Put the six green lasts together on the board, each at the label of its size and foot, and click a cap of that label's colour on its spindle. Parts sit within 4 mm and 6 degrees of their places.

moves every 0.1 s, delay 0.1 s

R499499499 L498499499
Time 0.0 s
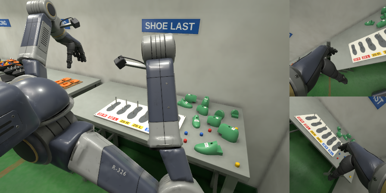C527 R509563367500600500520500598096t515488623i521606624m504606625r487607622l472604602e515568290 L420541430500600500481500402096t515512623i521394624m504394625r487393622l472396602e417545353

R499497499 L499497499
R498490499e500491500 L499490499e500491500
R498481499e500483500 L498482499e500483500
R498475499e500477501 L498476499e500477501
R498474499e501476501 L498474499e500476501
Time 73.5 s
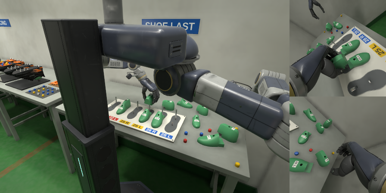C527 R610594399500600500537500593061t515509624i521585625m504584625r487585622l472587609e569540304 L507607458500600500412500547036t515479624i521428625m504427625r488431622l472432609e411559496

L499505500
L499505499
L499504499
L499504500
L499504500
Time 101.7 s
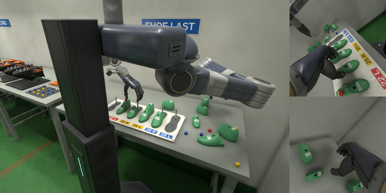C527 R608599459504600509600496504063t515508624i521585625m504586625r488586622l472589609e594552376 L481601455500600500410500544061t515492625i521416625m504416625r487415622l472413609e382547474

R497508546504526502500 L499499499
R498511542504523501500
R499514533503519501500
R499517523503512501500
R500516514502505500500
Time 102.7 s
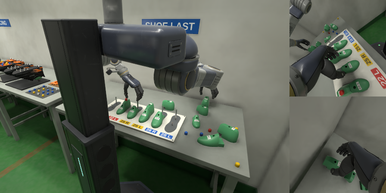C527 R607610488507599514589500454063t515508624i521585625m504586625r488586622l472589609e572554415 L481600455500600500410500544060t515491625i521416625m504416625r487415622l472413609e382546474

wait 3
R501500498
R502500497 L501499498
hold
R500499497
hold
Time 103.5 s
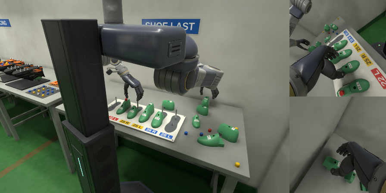C527 R607610488507599514589500454063t515508624i521585625m504586625r488586622l472589609e572554415 L481600455500600500410500544060t515491625i521416625m504416625r487415622l472413609e382547475

R500499498
hold
R500503499
R499508498
R498515498
R499521498e495506503
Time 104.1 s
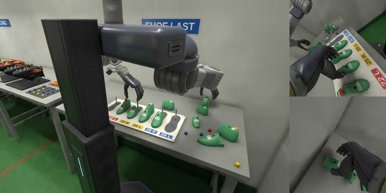C527 R607612487507599514589500454063t515508624i521585625m504586625r488586622l472589609e572555415 L481600455500600499410500544060t515491625i521416625m504416625r487415622l472413609e382547475

R499523498
R499523499t500502500i500498500m500499500r500499500l501499500
R500520499t500510500i500490500m500491500r500491500l501491500
R500515498t500513500i500487500m500488500r500488500l500488500
R500509498t500512500i500488500m500488500r500488500l500489500
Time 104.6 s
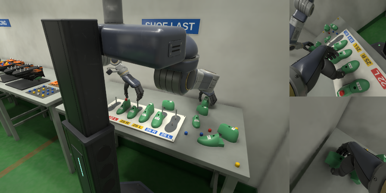C527 R607624487507599514589500454057t515511624i521582625m504584625r488584622l473586610e569559416 L481600455500600499410500544060t515491625i521416625m504416625r487415622l472413609e382547475

R500504499t500499500i500501500m500501500r500495500l500496500
R500503499t502516497i500494499m500499499
Rt503533491i500485497m500495498r500501500
Rt504541486i499479495m500490497r500495499
Ri499478494r500493499
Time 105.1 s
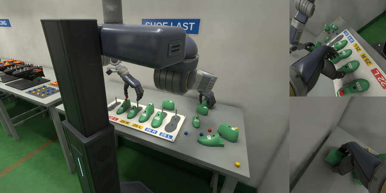C527 R607627487507599514589500454043t515519624i521576625m504577625r488574622l473576609e568560417 L481600455500600500410500544060t515491625i521416625m504416625r487415622l472413609e382547475

Rt504541485i499473493m501486496l500496500
hold
Rt503541485r500493499
R499494498m500487497
R499483498 L500500499
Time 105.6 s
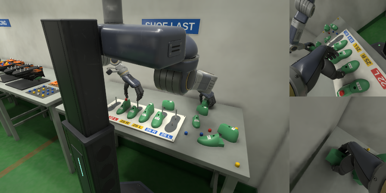C527 R607627487507599514589500454041t516519624i521576625m504576625r487573622l473572609e568560416 L481600455500600500410500544060t515491625i521416625m504416625r487415622l472413609e382547475

R500467499500499499500t502541485i500475493m500488497
R500454499t501539486i500477494m501489497
R494454496500492500500t501537487i500478494m501490497e520482486
R485461492500482500500t501536488i499478495e527487473
R479470487500474500500t500535489i499479495r501495499e529494464
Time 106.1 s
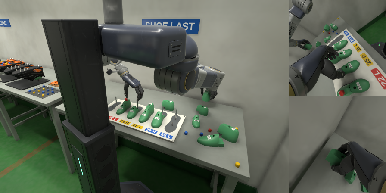C527 R606610487507599514591500459041t516519624i521575625m504575625r487572622l473572609e575554412 L481600455500600499410500544060t515491625i521416625m504416625r487415622l472413609e382547475

R473480485500466500500e527499459
R469488484500461501500t500534489e524502455
R466493484500459501500m501491497e519503456
R464496484500459500500i500480495e515503458
R464499484500459500500e511503460 Le501497503
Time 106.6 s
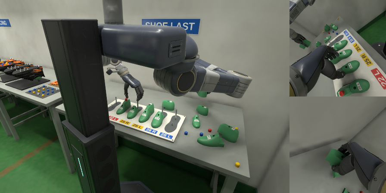C527 R593600480498599516599500514042t515519624i520575625m504575625r488572622l473572609e589553390 L481600455500600499410500544060t515491625i521416625m504416625r487415622l472413609e382547475

R464499484500459501500e508502463
R465499485500459501500e506500465
R465499485500459501500e504499470
R464499485500459500500e503497476
R464499485500460500500e502495483
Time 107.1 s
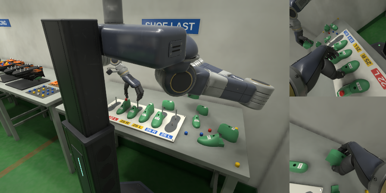C527 R571600470487599508554500584042t515519624i521575625m504575625r488573622l473572609e594554371 L481600455500600500410500544060t515491625i521416625m504416625r487415622l472413609e382546475

R465499485500460501500
R465499485500459501500
R465499485500459500500
R464499486500459500500
R463499486499459501500
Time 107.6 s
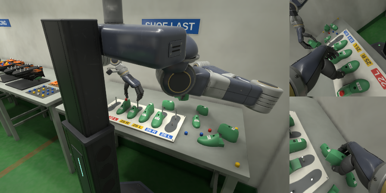C527 R552600461485599497480500598042t515519624i521575625m504575625r488573622l473572609e595553365 L481600455500600500410500544060t515491625i521416625m504416625r487415622l472413609e382546475

R463500485499459501500e497506523
R464501485500459500500e496504527
R466503485501463500500e495504527
R470505487500472500500
R478507490500482500500
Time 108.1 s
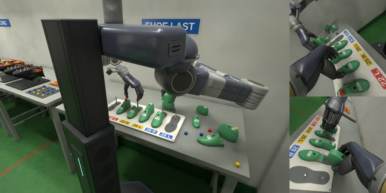C527 R535600454490599488422500563042t515519624i521575625m504575625r488573622l473572609e592556377 L481600455500600500410500544060t515491625i521416625m504416625r487415622l472413609e382546475

R487507494500491500500
R494505496
R498503497
hold
hold
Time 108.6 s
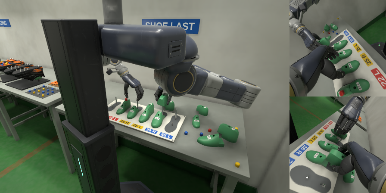C527 R526604450493599486410500543042t515519624i521575625m504575625r488573622l473572609e591558381 L481600455500600500410500544060t515491625i521416625m504416625r487415622l472413609e382546475

hold
hold
Rt500535489i500479495m500490498r501494498
R500499500
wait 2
Rt501534489i499481495r500495499
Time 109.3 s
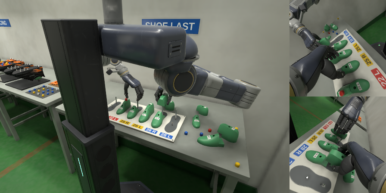C527 R527604450493599486410500543042t514519624i522575625m504576626r488573622l473572609e591558381 L481600455500600499410500544060t515491625i521416625m504416625r487415622l472413609e382546475

hold
Rt501533490m500491497
R499500499
R498501499
R498502499
R499503499t502534490
R499504499
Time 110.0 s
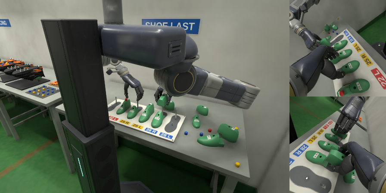C527 R526605450493599486410500543042t513518624i521575625m504576625r488573622l473572609e590559381 L481600455500600499410500544060t515491625i521416625m504416625r487415622l472413609e382546475

R499505499
R500505499
R500505499t503535489
R500504498
R500504498
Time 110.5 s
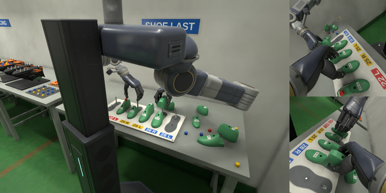C527 R526608450493599486410500543042t513518624i521575625m504576625r488573622l473572609e590560381 L481600455500600500410500544060t515491625i521416625m504416625r487415622l472413609e382546475

R500504499
R500505499
R499505499t504536489i499480496m500490498e500500500
R499504499e500499500
R500504499e500501499
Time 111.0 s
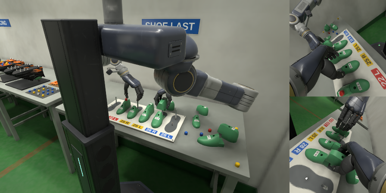C527 R526611450493599486410500543042t514519624i521575625m504576625r488573622l473572609e589562381 L481600455500600500410500544060t515491625i521416625m504416625r487415622l472413609e382546475

R500505499t503534489i499480495
R500505499t502533490m501491498
R500504499
R500504499t502531491i500481496
R500504499501500500500
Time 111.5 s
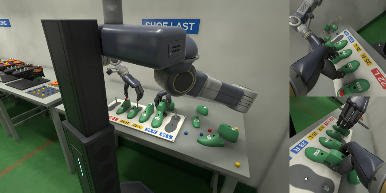C527 R526614450493599485410500543042t515519624i520575626m504576626r488573622l473572609e589563381 L481600455500600499410500544060t515491625i521416625m504416625r487415622l472413609e382546475

R500504499
R500504499
R499505499
R499505499
R500504499
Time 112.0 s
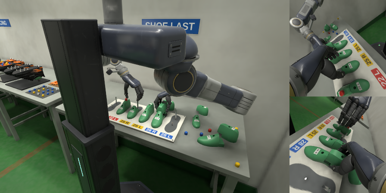C527 R526617450493599486410500543042t515519624i521575626m504576626r488573622l473572609e588565380 L481600455500600500410500544060t515491625i521416625m504416625r487415622l472413609e382546475

R500504499
R500505499
R500505499
R500504499
R499504499
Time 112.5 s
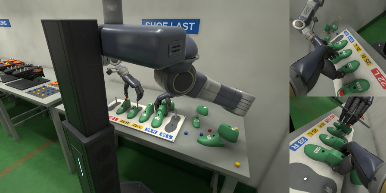C527 R526620450493599486410500543042t515519624i521575626m504576626r488573622l473572609e588566380 L481600455500600499410500544060t515491625i521416625m504416625r487415622l472413609e382546475

R499504499
R500504499
R500504499
R500505499e500499501
hold
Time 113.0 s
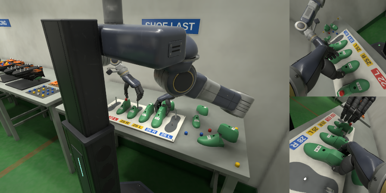C527 R526623450493599486410500543042t515519624i521575626m504576626r488573622l473572609e587568380 L481600455500600500410500544060t515491625i521416625m504416625r487415622l472413609e382546475

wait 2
Rt501519496i500488498m500495499r500497499
Rt500503500i500498500m500499500r500499500
R500499498t500499500i500501500m500501500r500501500l500501500
R500497498t500498500i500503500m500503500r500503500l500503500
R500488499t500497500i500504500m500504500r500504500l500505500
R500477499t500494500i500506500m500506500r500507500l500509500
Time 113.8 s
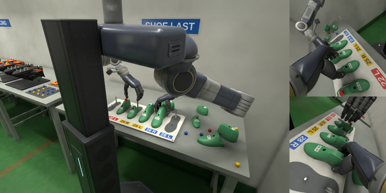C527 R526623450493599486410500543046t515516625i521577626m504577626r488574622l473573609e587567380 L481600455500600499410500544060t515491625i521416625m504416625r487415622l472413609e382546475

R499465499t500492500i500506500m500506500r500509500l500511500
R501457496500503500500t500507500i500494500m500494500r500495500l500497500e509479499
R510462483500512498500t500512500i500489500m500487500r500491500l500491499e513478476
R521474468500523497500t500513499i500489499m500487499r500489500e512483449
R527486459501530496500i500496499m500497499l500496500
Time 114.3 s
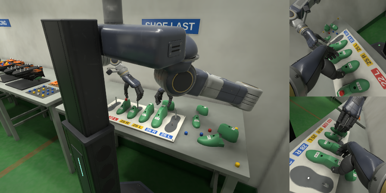C527 R528605447494599487413501550044t515517625i521576626m504576626r488575622l473576610e592558376 L481600455500600499410500544060t515491625i521416625m504416625r487415622l472413609e382546475

R528494456502534495500t501518496i500490498m500496498
R528498456502535495500t500499500i500499500m500499500l500499500
R527501457502535495500t501509498i500494499m500495499e476495423
R527505458503534495500t500493502i500502501m500500501e464498424
R525509460504532496500e452503429
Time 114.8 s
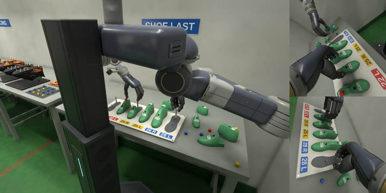C527 R544602425496600494460504591024t515529623i521568625m504569625r488570622l473572609e588554334 L481600455500600500410500544060t515491625i521416625m504416625r487415622l472413609e382546475

R519513468503523497500i500503501
R513516478501512498500
R508515489500505499500
R504511496
R501506499
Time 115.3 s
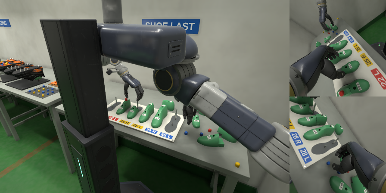C527 R553608411500600500495500600029t515525624i521569626m504569625r488570622l472572609e569556309 L481600455500600500410500544060t515491625i521416625m504416625r487415622l472413609e382546475

R500502499
hold
hold
R500506499
R500513499
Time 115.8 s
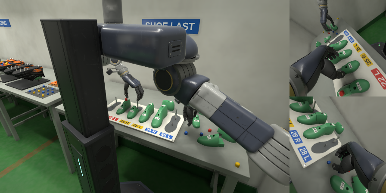C527 R554611411500600500495500600029t515525624i521569626m504569625r488570622l472572609e569557308 L481600455500600500410500544060t515491625i521416625m504416625r487415622l472413609e382546475

R500519500
R499523500
R499525499500500499500
R499524499t500505500i500495500m500495500r500495500l500496500
R499519499t500508500i500491500m500492500r500491500l500491500e499505501
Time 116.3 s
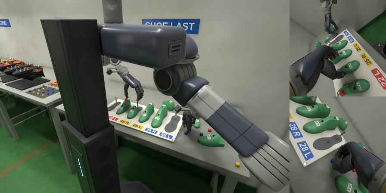C527 R554623411500600500495500600029t515525624i521569626m504569625r488570622l472572609e566562309 L481600455500600500410500544060t515491625i521416625m504416625r487415622l472413609e382546475

R499514499t500506499i500497499m500498499r500493500l500493500e503500502
R500509499t500502500i500496500m500497500l500498500e505496502
R500504500t500504500i500495500m500495500r500496500l500496500e506495502
Rt500502500i500496500m500496500
R499500499t500504500i500497500m500496500
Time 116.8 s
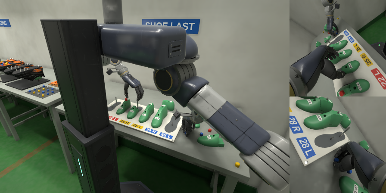C527 R554629411501600500495500600013t515532624i521560626m504561625r488561622l472563609e567562310 L481600455500600500410500544060t515491625i521416625m504416625r487415622l472413609e382546475

Rt500504499i500497499m500500499r500495500l500495500
Rt501510497i499494498m500498499
Rt501513495i499492497m500497498
hold
Rt500509497m501496499r500498500l500498500
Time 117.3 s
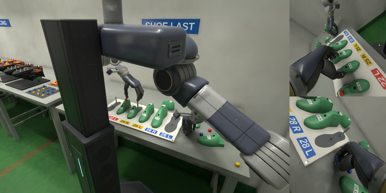C527 R554629411501600500495500600009t516536623i521559625m504560625r488555622l472557609e567562310 L481600455500600500410500544060t515491625i521416625m504416625r487415622l472413609e382546475

Rt500506498i500494498
hold
Rt500507498
R499494499
R499484499
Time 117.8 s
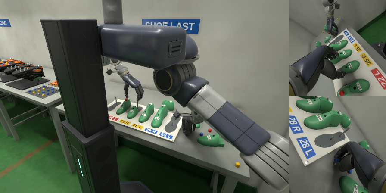C527 R554628411500600500495500600009t515535624i521558625m504559625r488553622l472555609e567562310 L481600455500600500410500544060t515491625i521416625m504416625r487415622l472413609e382546475

R499472500
R500462500
R496457504500498500500
R491456512500494500500t501509498
R483463523500489500500t501510497
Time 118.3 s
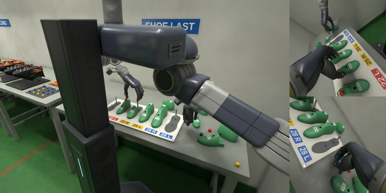C527 R553610412501600500493500600009t515535624i521558625m504559625r488553622l472555609e572554310 L481600455500600500410500544060t515491625i521416625m504416625r487415622l472413609e382546475

R475474534500485500500t501512496i499494498m500496498e544495553
R470485542500483501500t501512496i499493498m500495498e543500569
R468493546500482500500e535504577
R466500546501481500500e524505576
R465504545501482500500
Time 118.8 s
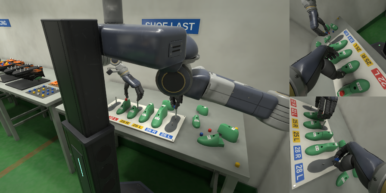C527 R538600433501600499463501593008t516535624i521558625m504559625r488553622l472555609e592552341 L481600455499600500410500544060t515491625i521416625m504416625r487415622l472413609e383546475

R470508538501485500500
R478511527500490500500
R488512516501495500500
R495510507
R498506501
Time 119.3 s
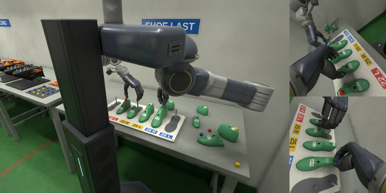C527 R526605449501600500446501584008t516535624i521558625m504559625r488553622l472555609e594555370 L481600455500600499410500544060t515491625i521416625m504416625r487415622l472413609e382546475

R500503499
R500501499
hold
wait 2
R499500500499500501500
R499501500
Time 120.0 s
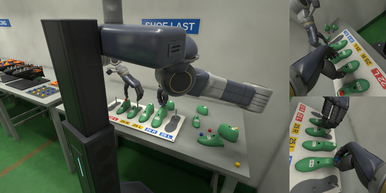C527 R526607449500600500446500584008t516535624i521558625m504559625r488553622l472555609e593557370 L481600455500600499410500544060t515491625i521416625m504416625r487415622l472413609e382546475

R500503500500500500500
R500504499
R499505498
R499504499
hold
